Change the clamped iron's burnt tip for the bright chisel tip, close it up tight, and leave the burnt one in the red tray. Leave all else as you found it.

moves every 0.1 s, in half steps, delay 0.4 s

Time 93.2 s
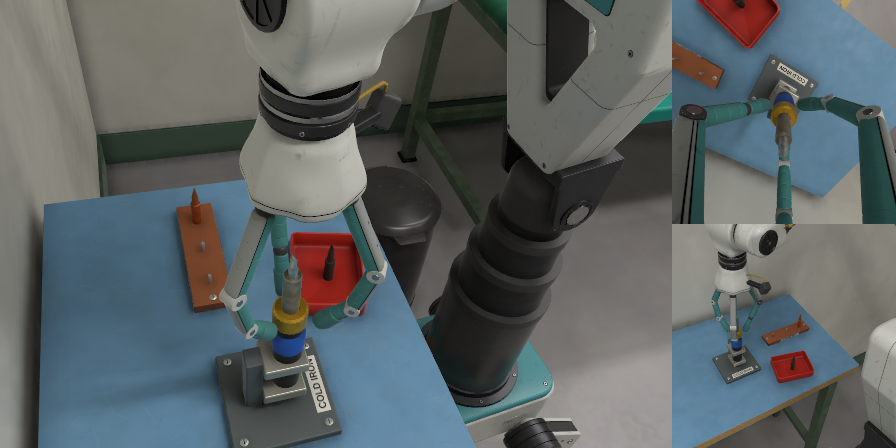C546 R502606326500600500540500408037t500475699i522513699m478513699e473520412

R502500498500350502500e488540498
R502500500500350502500
R502498498500350502500
R504498501502350500500e492534497
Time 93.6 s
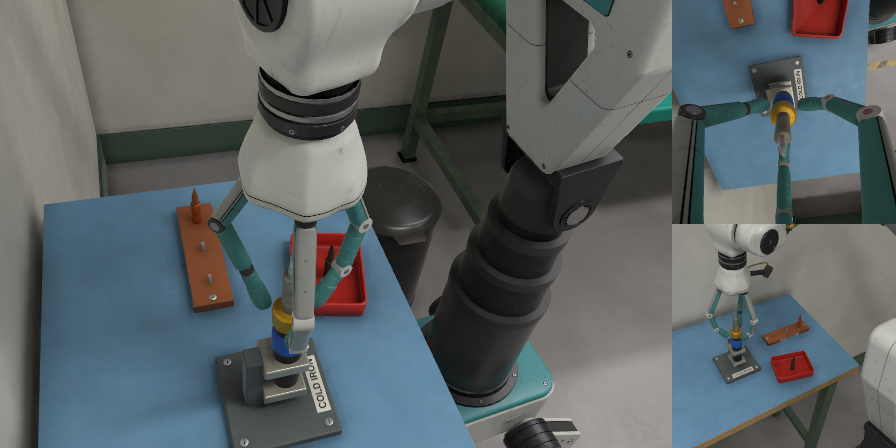C546 R502606326500600500596500471038t500474699i522512699m478513699e470527412

R502498498502350500500
R502500498502350500500e494530497
R502498498500350500500
R502498498500350500500e494530501
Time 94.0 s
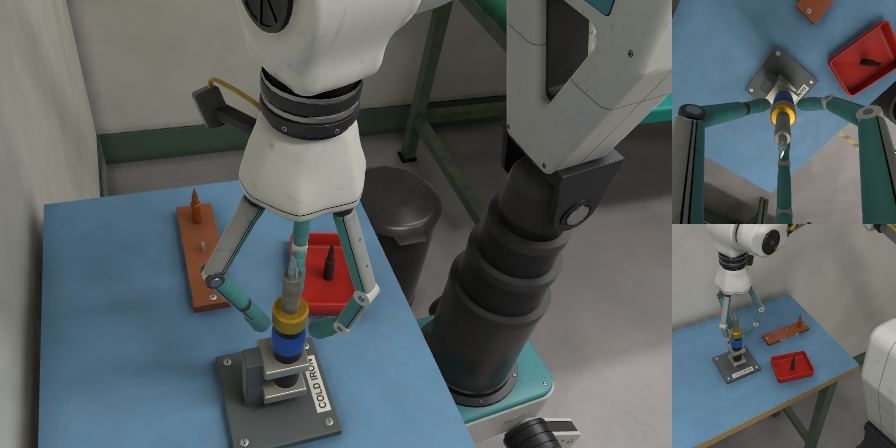C546 R502606326500600500585500553038t500474699i522512699m478513699e469533412

R502498498500358500500
R502498498500398500500
R504500499500444500500
hold
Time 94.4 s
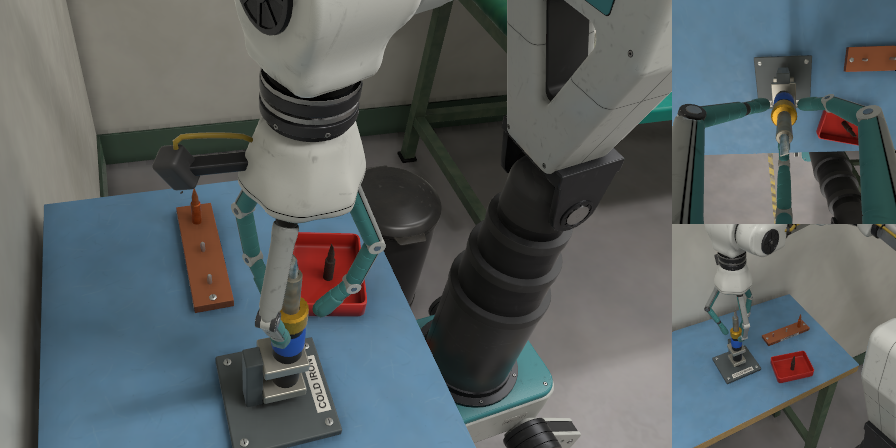C546 R502606326500600500515500599038t500474699i522512699m478513699e468538411

hold
R502498500
hold
Rt500504500i496498500m503498500
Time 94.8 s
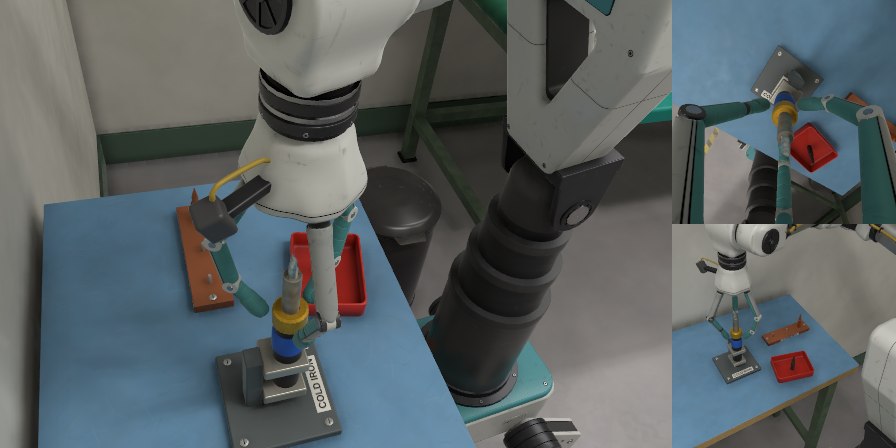C546 R502606326500600500462500592038t500474699i522512699m478513699e467542411

R502498500500504500500
R502498500500508500500t500504500m503498500
R502498500500512500500t500504500i496498500m503498500
R502498498500524500500t500504500m503498500e502488500
R502498498500542500500t500501500
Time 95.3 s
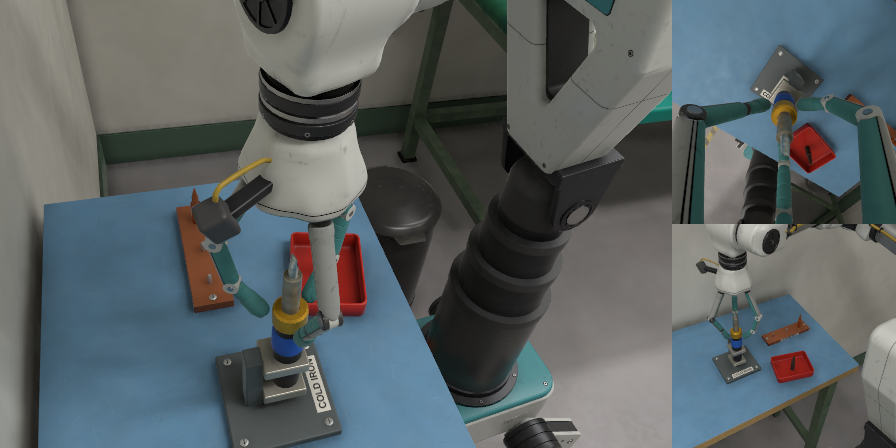C546 R502606326500600500460500592034t500476699i520512699m480512699e467542411

R502498498500572500500t500506498i491495497m507496497
R502498500500602500500t500510496i486492494m513492495
R502498500500626500500t500513496i483491494m515490494
R502498500500638500500t500512496e503474505
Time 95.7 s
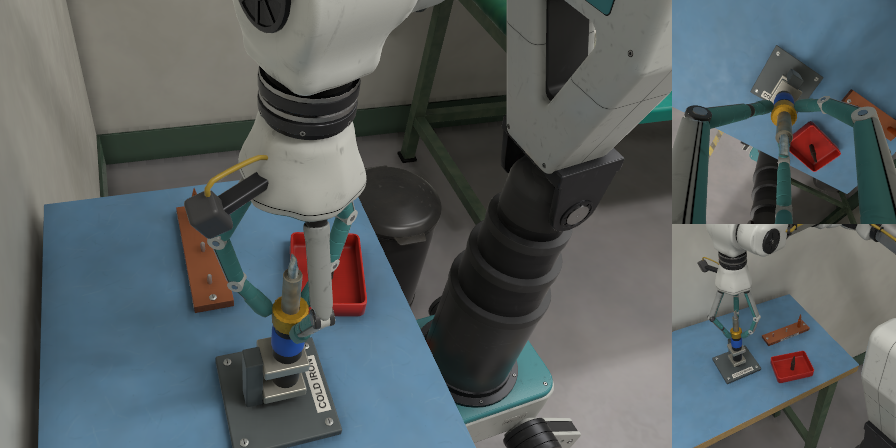C546 R502606326500600500469500595028t500480700i518510700m483510699e467542411

R502498498500642500500
R502498498500642500500m515492495
R504498499502644500500e508466501
R504498501502644500500
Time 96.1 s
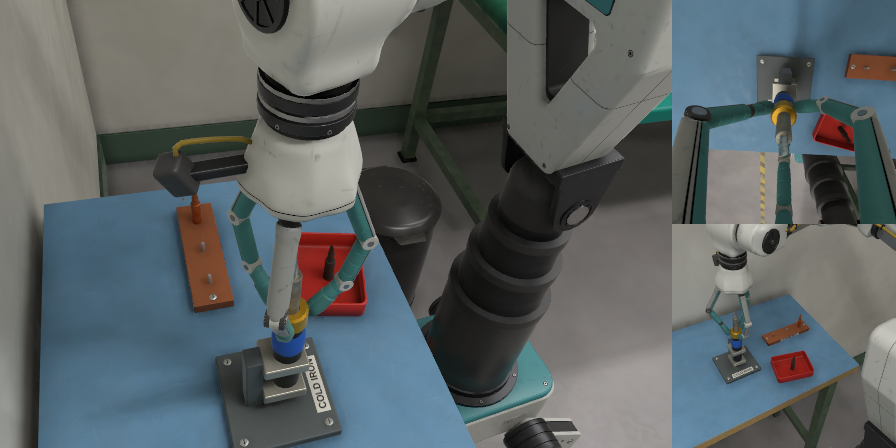C546 R502606327500600500526500596026t500480699i517509699m484509699e467539411

R502498500500644500500
R502498500500644500500e507468505
R502498500500644500500
R504498501500644500500i484491494m516490494
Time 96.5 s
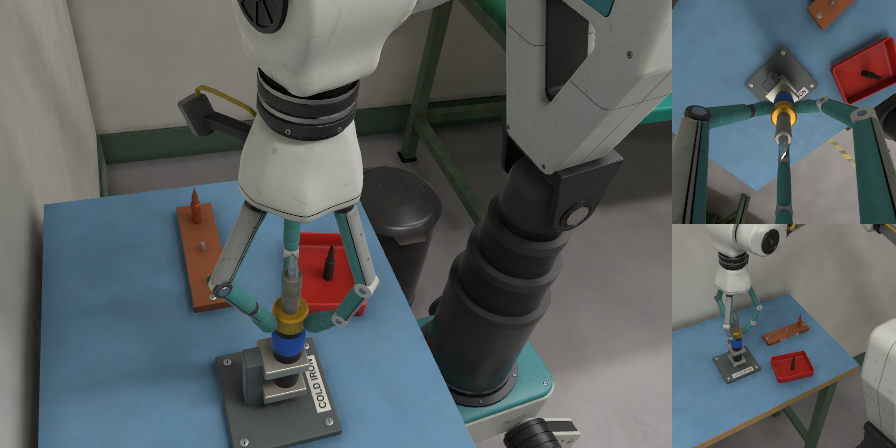C546 R502606326500600500588500547025t500481698i517509699m484510699e468534412

R504498501500644500500t500511497i485491494m515490494e512464500
R504498501500644500500
R504498499500644500500t500512497i484491494m517490494e519456497
R502498500500646500500t500514496i482489493m519489493
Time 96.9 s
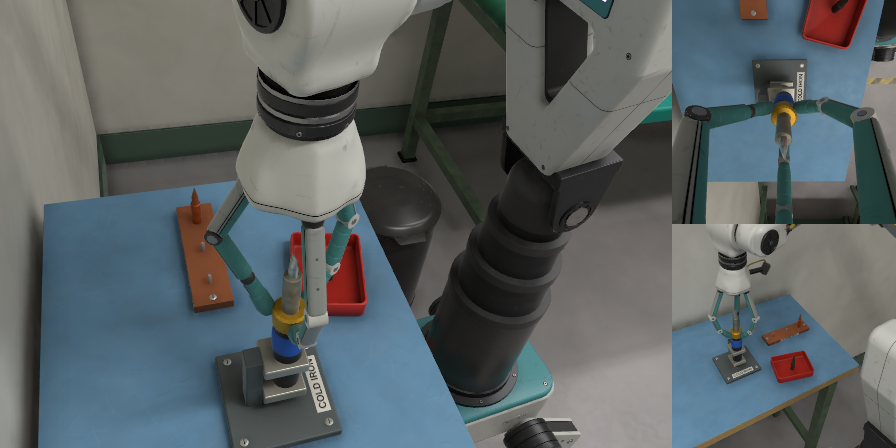C546 R502606326500600500594500467025t500481698i516510699m483510699e470528412

R502498500500646500500t500516495i480488492m522488491
R502498500500644500500t500513496i482489493m519489493e520458499
R502498498500644500500t500515495i479487491m522487491
R504498499500644500500t500516495i478487491m522486491e529450494
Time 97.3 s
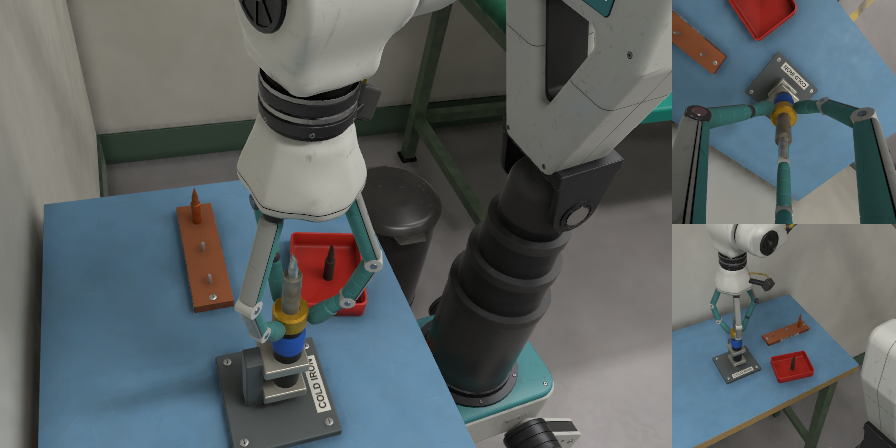C546 R502606326500600500540500408025t500481698i516510699m483509699e472522413

R504498499500644500500t500514496i480488492m520487492
R502498500500644500500t500510497i485491494m515490494
R502498500500644500500e535450493
R502498500500644500500t500511497i483491494m516490494
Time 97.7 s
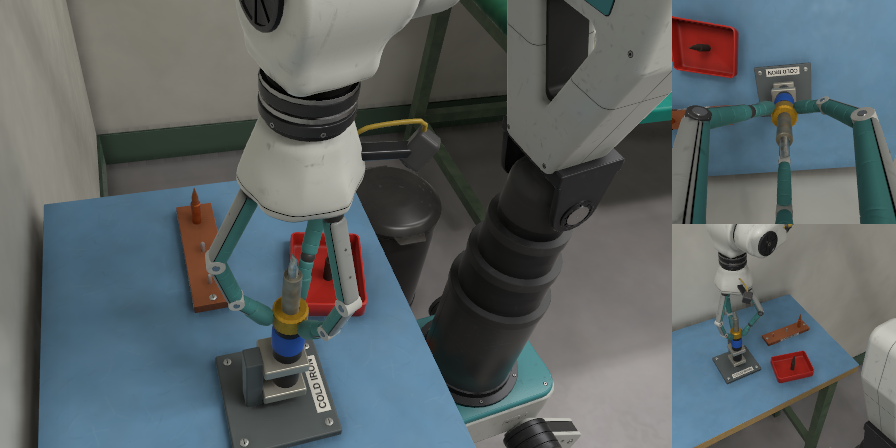C546 R502607326500600500460500409025t500481698i516509699m484510699e476514412

R504498499500644500500t500510497i484492494m514490494
R504498499500644500500t500511497i482491494m515490494e548448487
R502498498500620500500t500510497i484491494m514490495
R502498500500576502500
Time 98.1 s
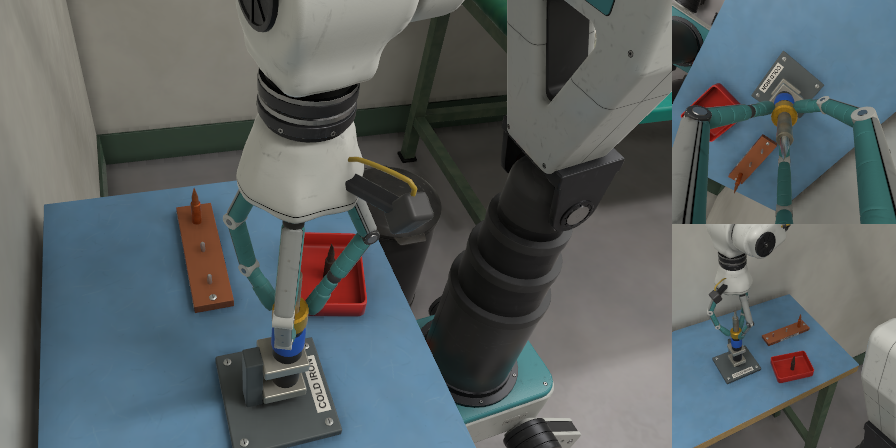C546 R502607327500600500405500468025t500481698i517509699m484510698e481506412

hold
hold
Ri484492494
hold
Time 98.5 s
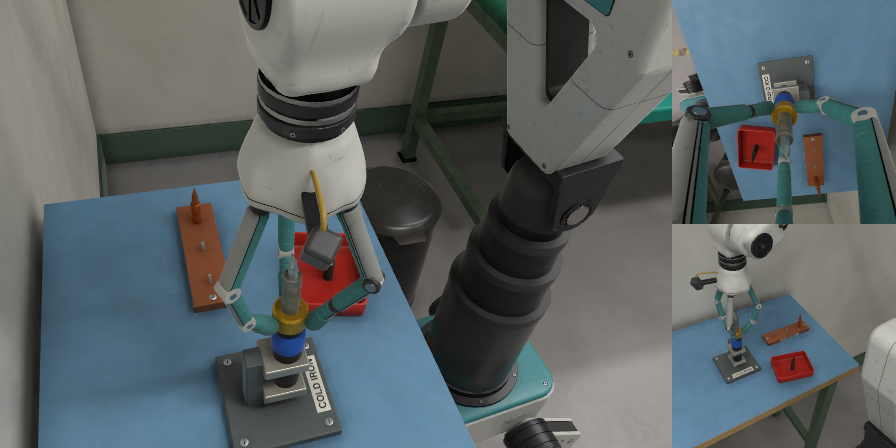C546 R502607326500600500409500541025t500481698i517510699m484510699e489497410

Rt500508498i488494496m511493496
R504498499500494500500t500503499i496498499m504498499
R504498499500482500500t500499500i501500500m499500500
R504498499500442500500t500499500i501500500m499501500
R502498498500400500500t500498500i502500500m499501500e458544508
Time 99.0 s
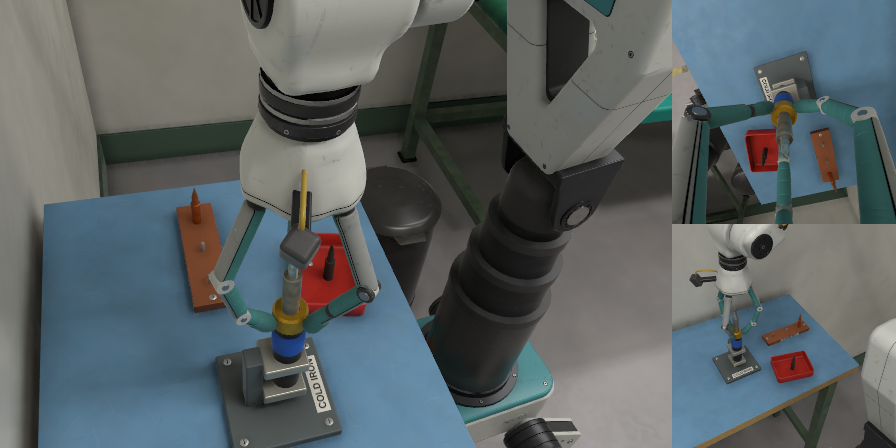C546 R502607327500600500413500549025t500481698i517509699m484509699e490496409

R502498498500370500500t500497500i502501500m498501500
R502498500502356500500t500498500e452558509
R502500500502352500500m499501500
R502498498500350500500t500499500i501501500m498501500e461556506
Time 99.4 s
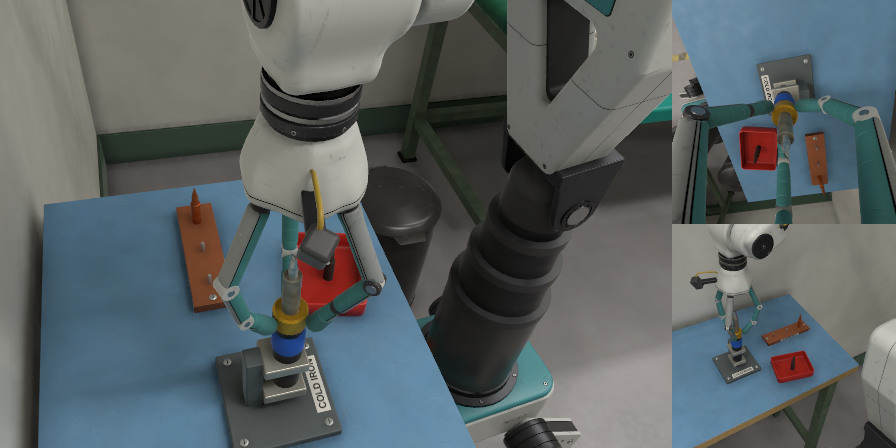C546 R502606327500600500405500532029t500479699i519511699m482510699e489497410

R502498498500350500500i501501500
R502498498500350500500t500498500m498501500
R502500498500350500500t500499500e472552500
R502500498502350500500t500499501
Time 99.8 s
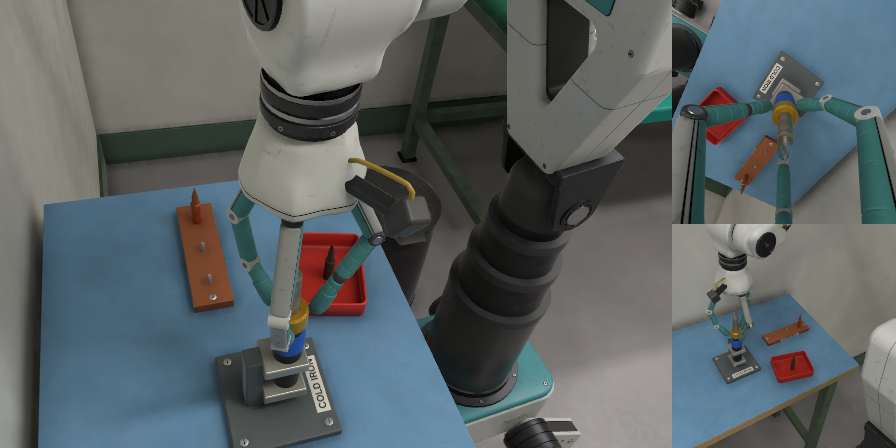C546 R502606327500600500411500454033t500477699i521511699m480511699e481506411

R502498498502350500500
R504498499500350500500e478550501
R502498498500350500500
R502498500500350500500e484544500
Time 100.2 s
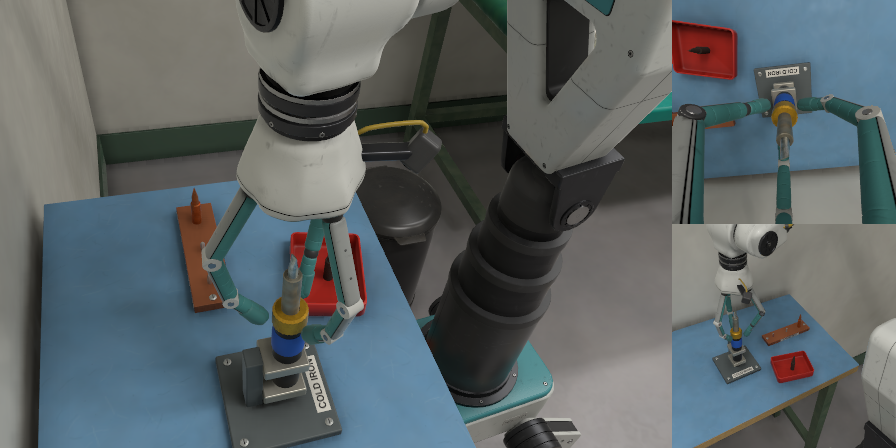C546 R502606327500600500477500403037t500475699i521512699m478512699e475515412

R502498500500350500500
R502500500500350500500e488538498
R502498498500350500500
R502498498500350502500
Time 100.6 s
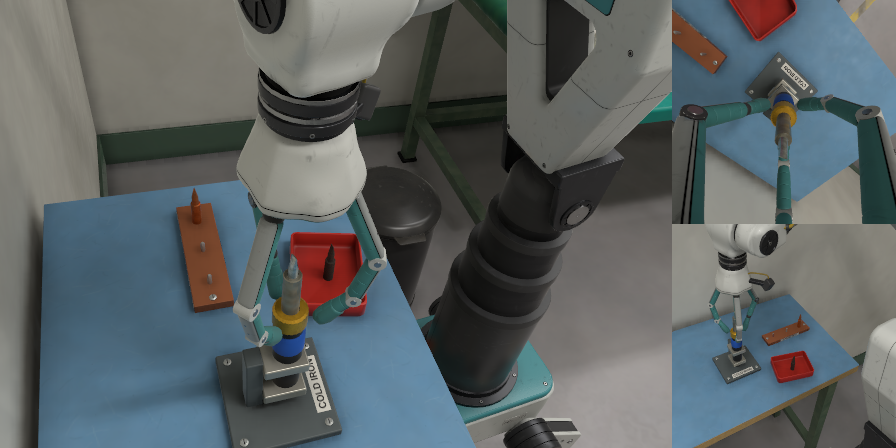C546 R502606326500600500559500419037t500475700i521512699m478512699e472523412

R504500499500350502500e490536499
R502500498500350500500
R502498498500350500500
R502498498500350500500e494528497
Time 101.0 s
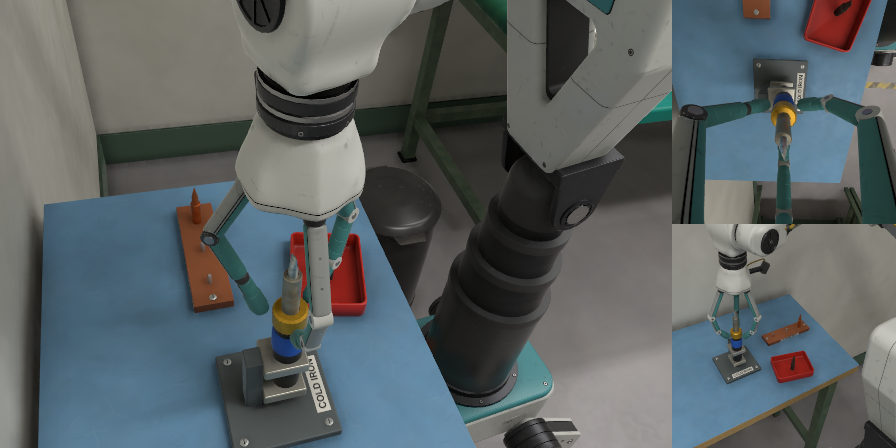C546 R502606327500600500600500492037t500475700i521512699m478512699e470529412

R502498498500350502500
R502498498500350502500
R504500501500350500500
R502500500502358500500e496526497
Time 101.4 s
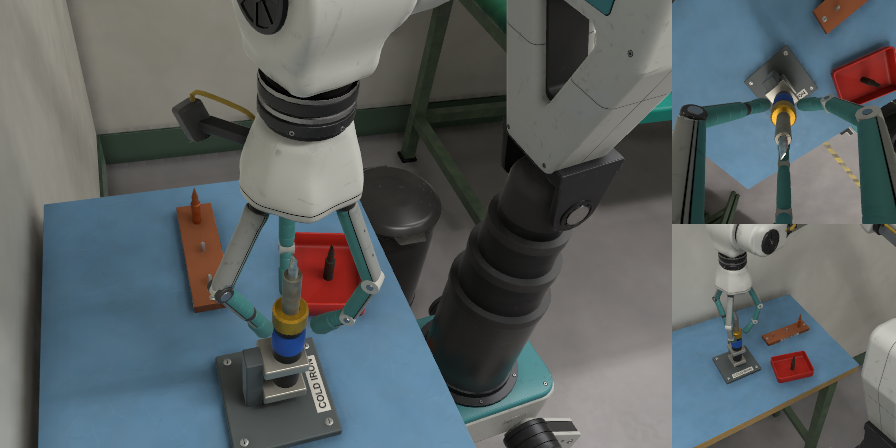C546 R502606327500600500571500570037t500475700i521512699m478512699e468535412

R502498500502398500500
R502498498500444500500
R504498499500478500500
hold
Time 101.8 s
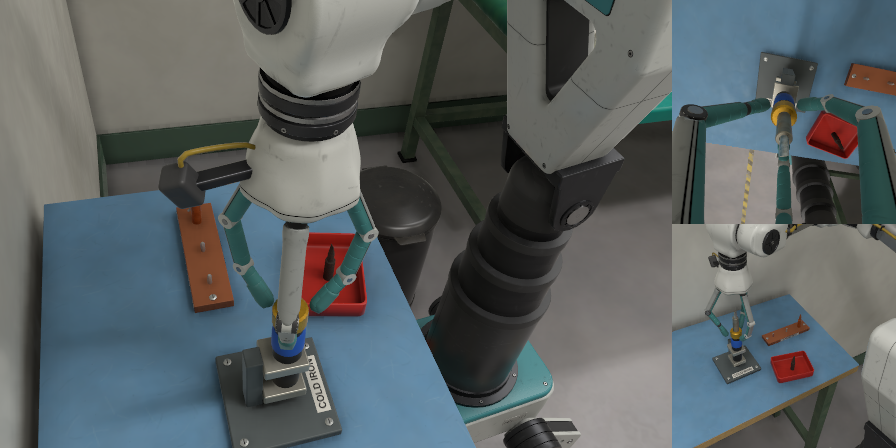C546 R502607327500600500494500600037t500475700i521512699m478512699e467540411

hold
hold
R502498498t500505500i496498500m503498500
R502498498500504500500
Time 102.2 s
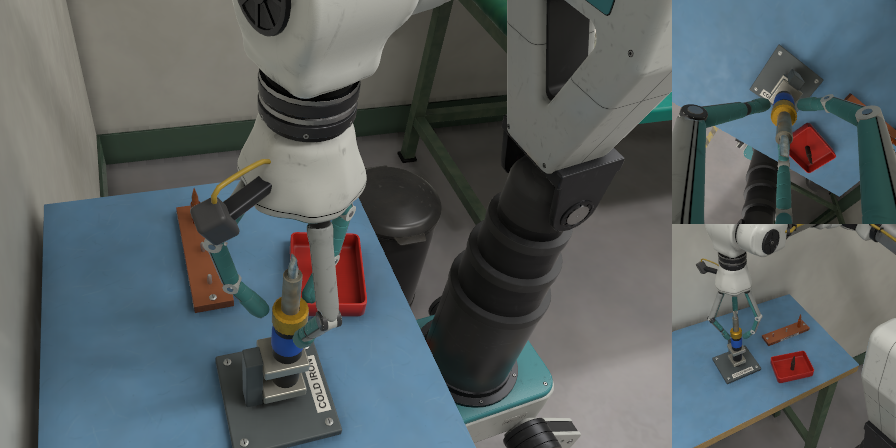C546 R502607327500600500460500592037t500475700i521512699m478512699e467542411

R502498498500510500500t500505500m503498500
R502498498500516500500t500501500i496498500m503498500
R502498498500534502500i501500500m503498501
R502498498500556502500t500502499i499499499m501500500
R504498499500586500500t500508497i492496497m507496497e502486502
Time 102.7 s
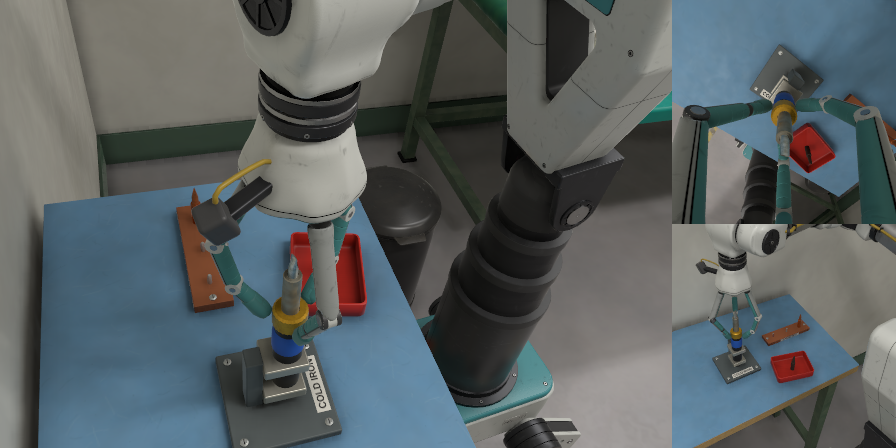C546 R502606327500600500460500592031t500478700i519511699m480511699e467542411

R502498498500610500500t500512496i486492495m513493495
R502498500500628500500t500510497i487494496m510493496
R502498500500636500500t500511497i485493495m512492495e503472507
R502498500500638500500t500513496i483492494m514490494
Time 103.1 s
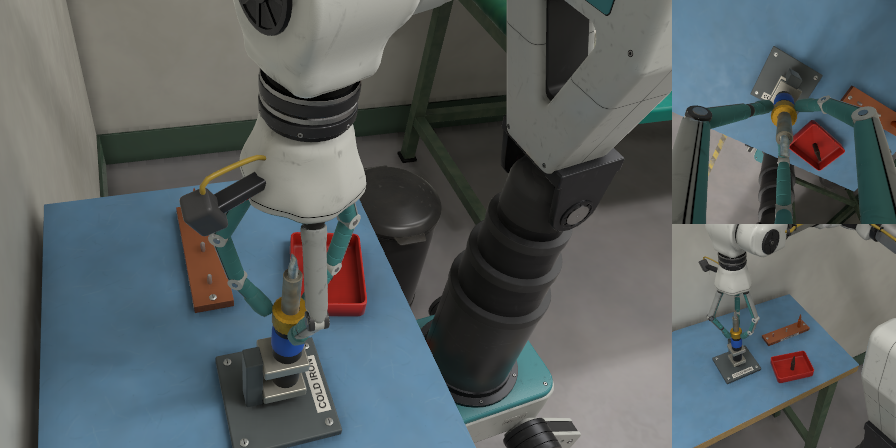C546 R502606326500600500477500597029t500479700i519510699m482510700e467541411

R502498500500638500500t500514496i482491494m516490494
R504498501500638500500i481491494
R504498501500638500500i482491494e505472505
R504498501500640500500
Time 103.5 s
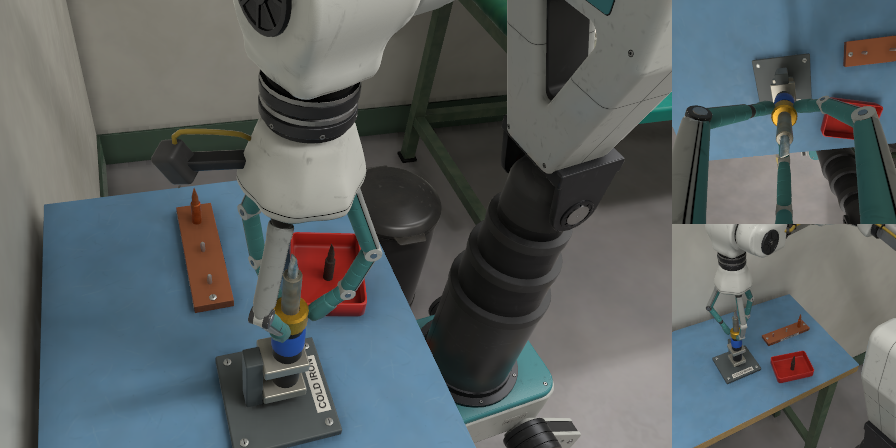C546 R502607326500600500543500591025t500481699i517509699m484509699e468538411

R504498499500640500500t500515495i482491493m517490493e510464501
R504498499500640500500t500517495i479489492m520489492
R504498499500638500500t500519494i477488491m522488491
R504498499500638500500e512464500
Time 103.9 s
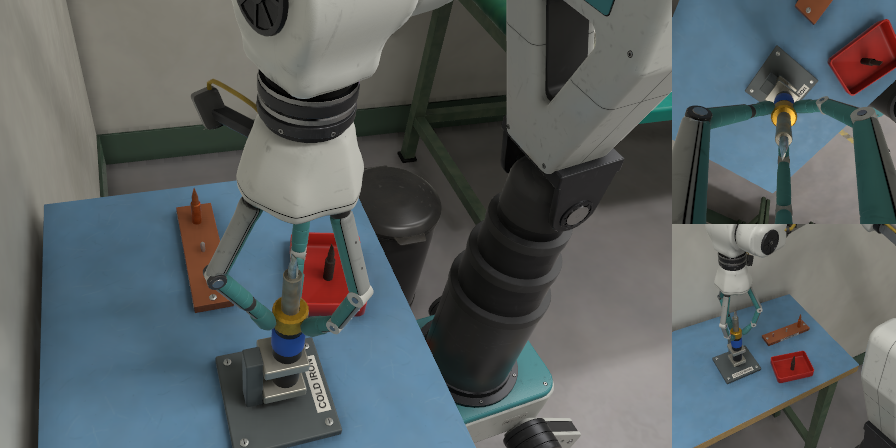C546 R502607326500600500594500534025t500481699i516509699m484509698e469533412

R504498499500638500500
R504498499500638500500t500518494m522487491
R504498499500638500500e514466498
R504498499500628500500
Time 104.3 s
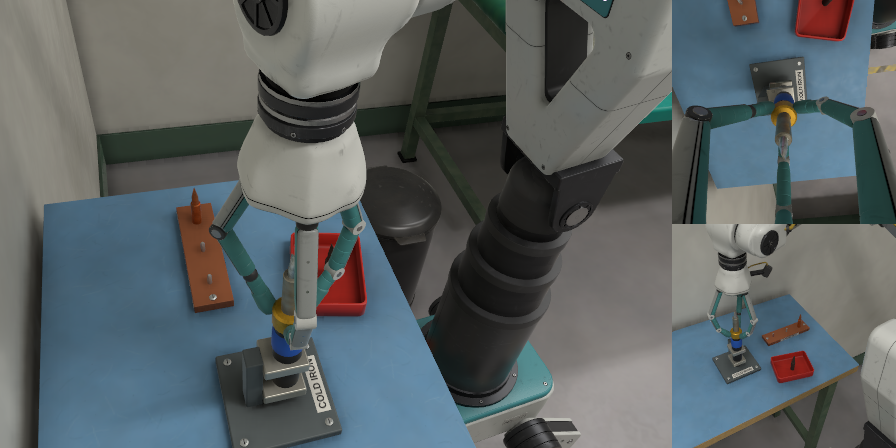C546 R502607326500600500590500456024t500482699i516509699m484509698e470527412

R504498499500616500500
R504498499500600500500i475490490m519484491e514470500
R504498499500586500500
R504498499500572500500
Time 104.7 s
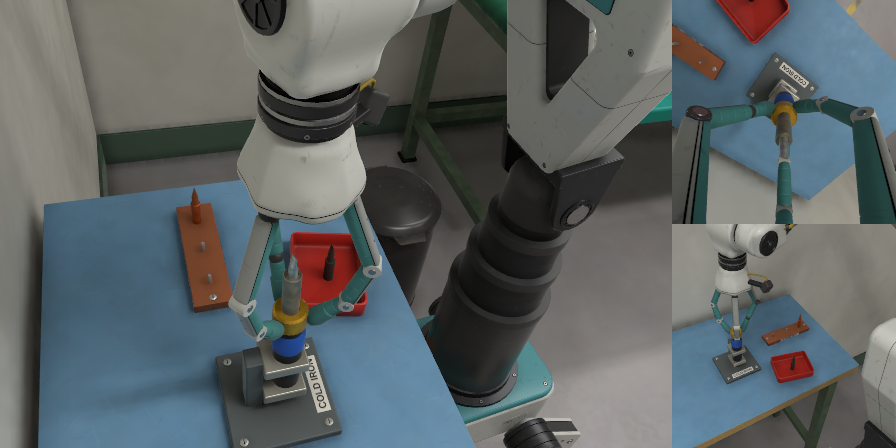C546 R502607326500600500532500405024t500482698i517508699m484510698e472521412

R504498499500562500500
R504498499500554500500
R504498499500546502500
R504498499500532502500i474491490m519483491
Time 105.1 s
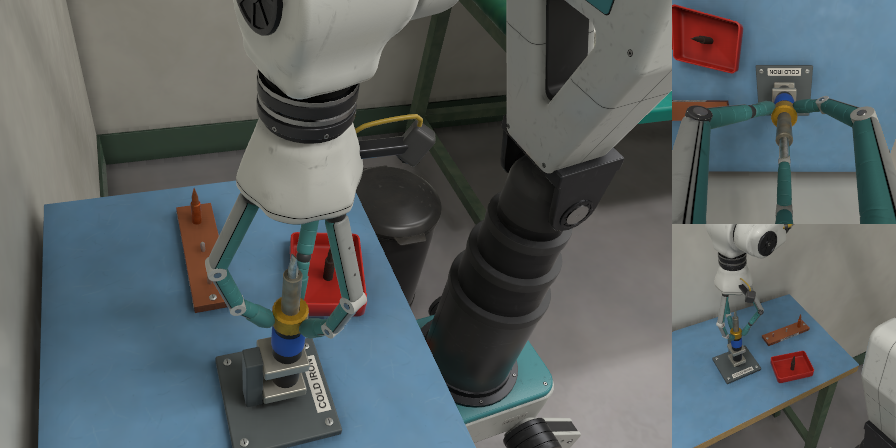C546 R502607326500600500472500404024t500482698i517509699m484510698e475516412

hold
hold
Ri473493490m518481491
hold
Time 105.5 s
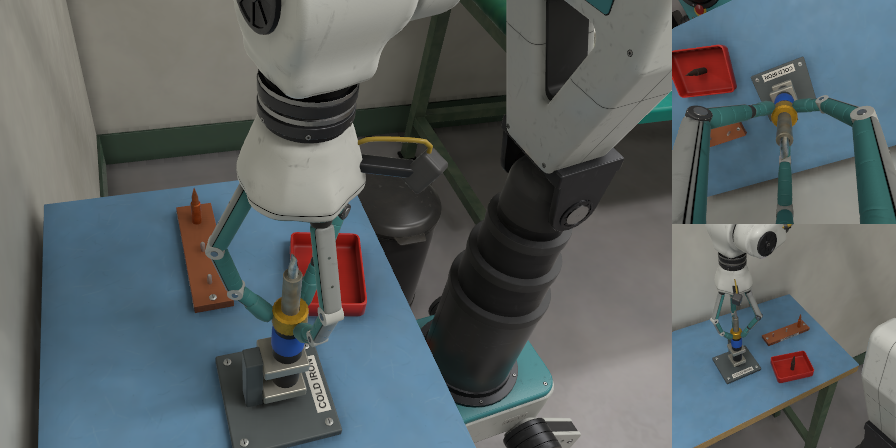C546 R502607327500600500443500418024t500482698i517508699m485511698e476513412

hold
R502498498500514500500e502496500
R502498498500526500500i473494490m518480491
R502498498500536500500
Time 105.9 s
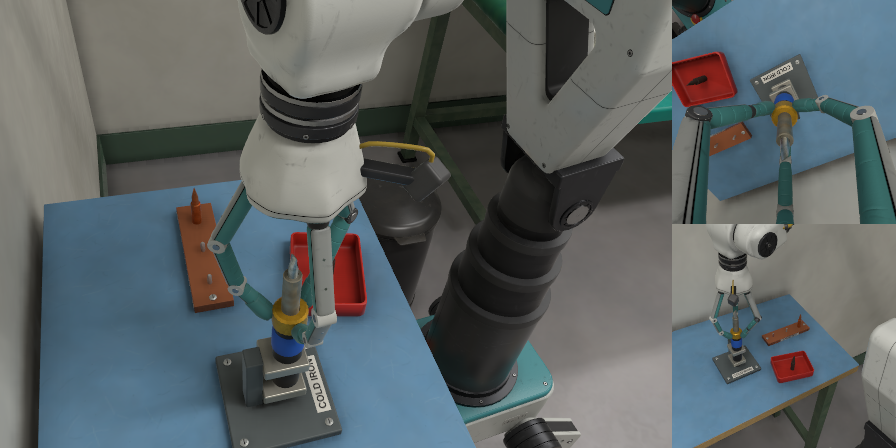C546 R502607327499600500437500422024t500482698i517508699m485511698e477512412

R502498498500538500500
R502498498500540500500i472495490m517479491e510484499
R502498498500538500500
R502498498500528500500
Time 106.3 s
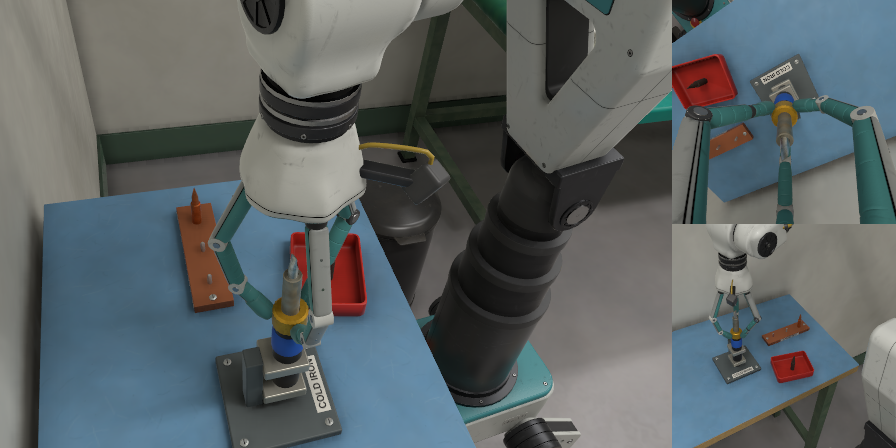C546 R502607327500600500433500426024t500482698i517508699m485511698e477512412

Ri472497490m516477491
R502498502500508500500
Ri473499491m516476491
hold
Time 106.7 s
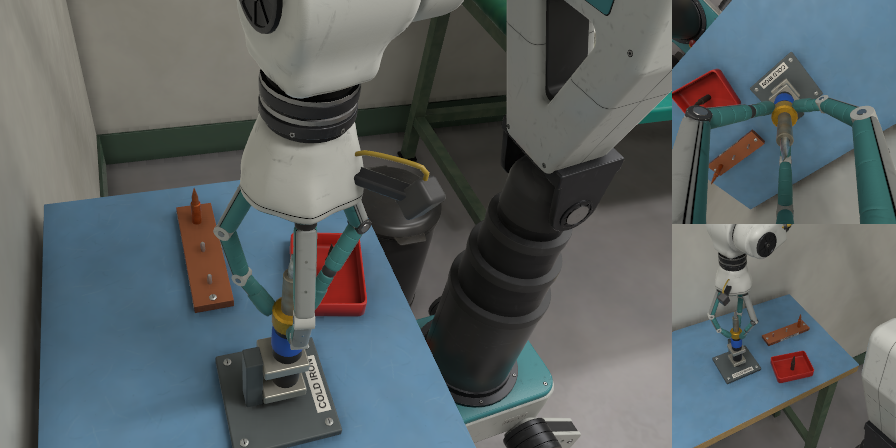C546 R502607326500600500419500442025t500482698i517508698m484512699e479509412

Ri473500491m516475491
Rt500509497i487498496m509489496
R500496502t500499500i500499500m501500500
R502480502i501501500m499500500
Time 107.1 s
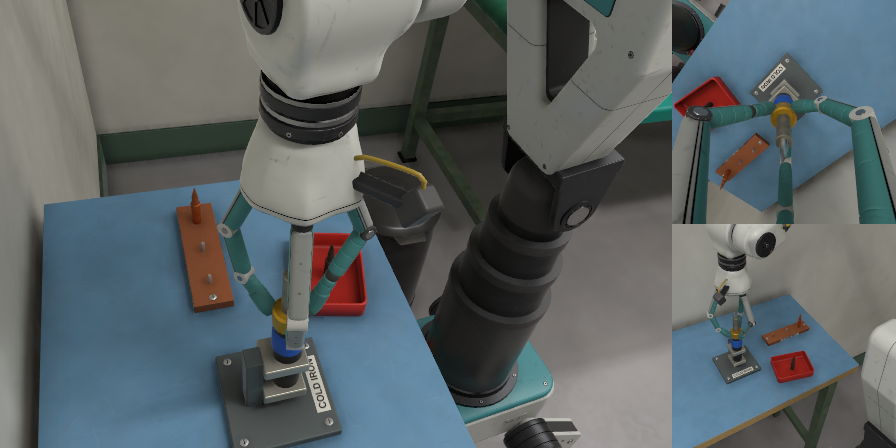C546 R502607326500600500415500447024t500482698i516507698m483512699e479509412

R502456500t500498500i501502500m498500500
R502422500t500498500m497500500
R502394500t500498500i501501500m497501500
R504376503t500491500i508506500m492503500e523454520
R509370509t500486501i513509501m488505500
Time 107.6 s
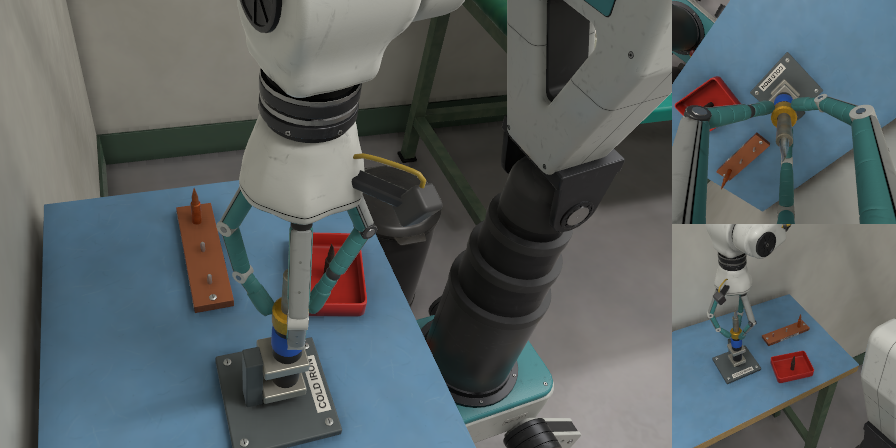C546 R502606326500600500415500448028t500480698i518506699m483514699e479508412

R516382527t500481501i516511501m484507500
R529404551t500481501i516511501m484508500
R537428576t500482500i516510500m484509500
R547446594t500483500i516510500m484509500e508464582
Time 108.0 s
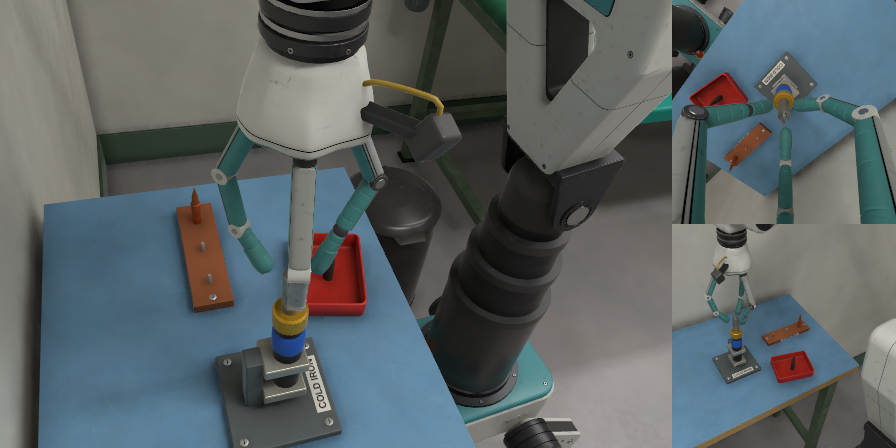C546 R502591327500600500415500448035t500477698i520509699m479515699e482503415

R547462594t500483500i516509500m484509500
R541474581t500483500i516509500m484509500
R528484555502500500500t500483500i515509500m484509500
R516492529t500483500i515509500m485508500
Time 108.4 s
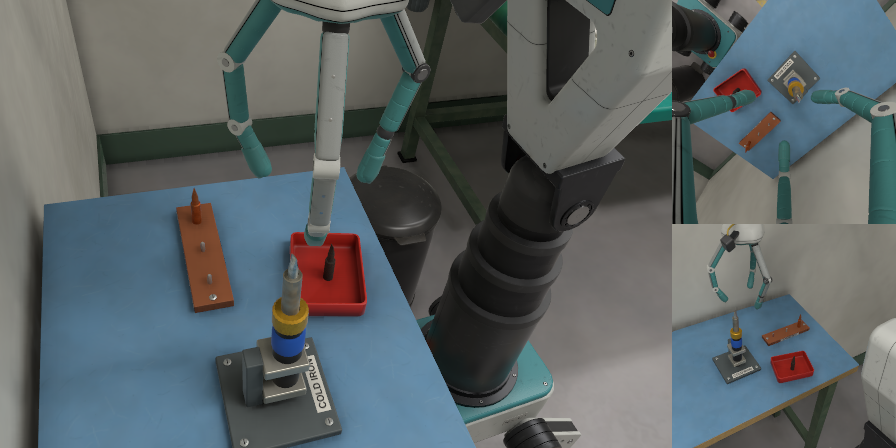C546 R505574334500600499415500448081t500453700i540523700m460524699e484495423

Rt500483500i515509500m485508500
R506498501t500483500i515509500m485508500
Rt500485500i514508500m487508500
hold
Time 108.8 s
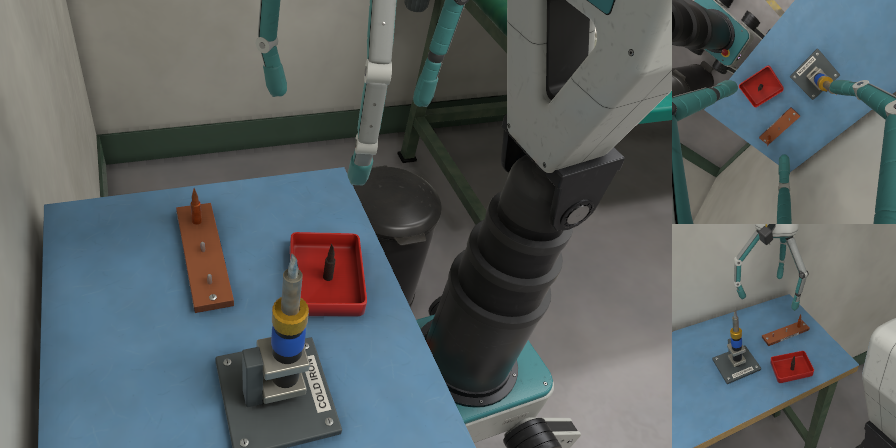C546 R512569348500600499415499448127t500430700i560534700m439535700e486491435

Ri504502500m497502500
Rt500499500
hold
hold
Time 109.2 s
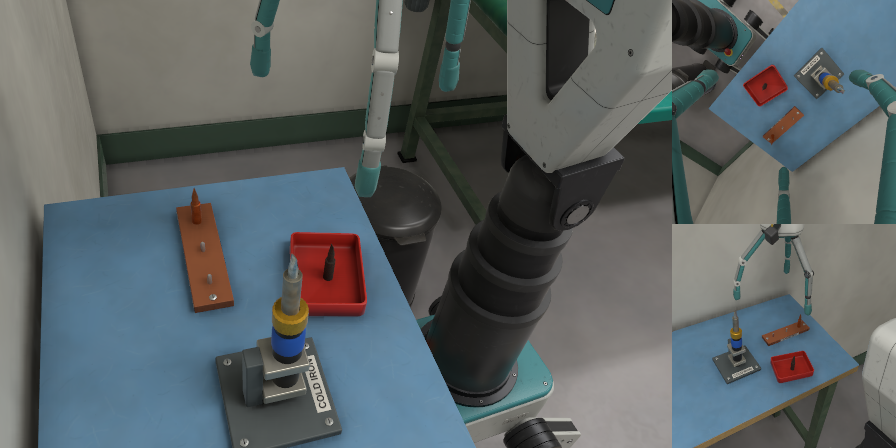C546 R512569349500600500415500448172t500408700i580546700m420546700e486491436

hold
hold
hold
hold
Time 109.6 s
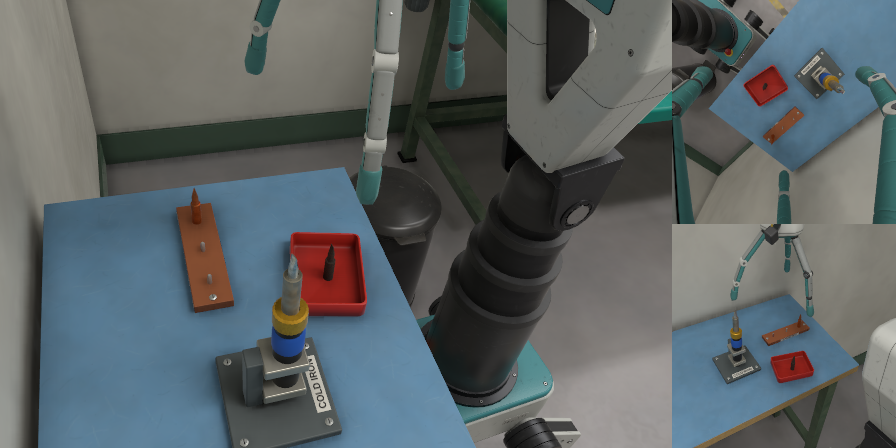C546 R512569349500600500415500448175t500404700i584548700m417548700e486491436

hold
hold
hold
hold
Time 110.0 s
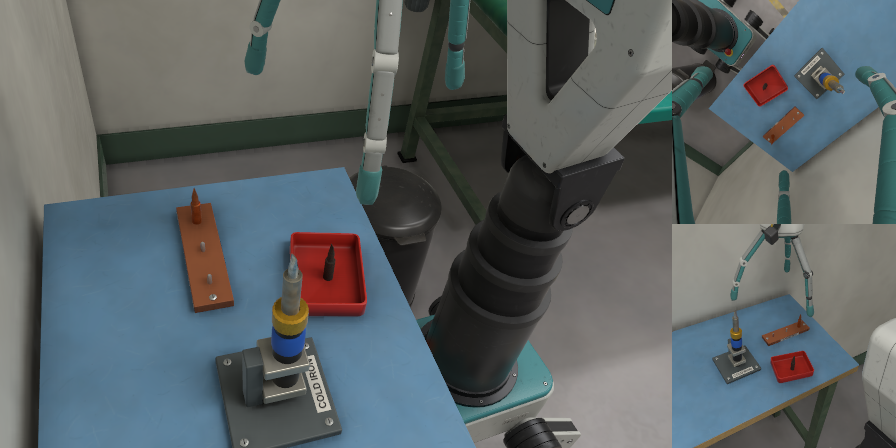C546 R512569349500600500415500448175t500404700i584548700m417548700e486491436

done
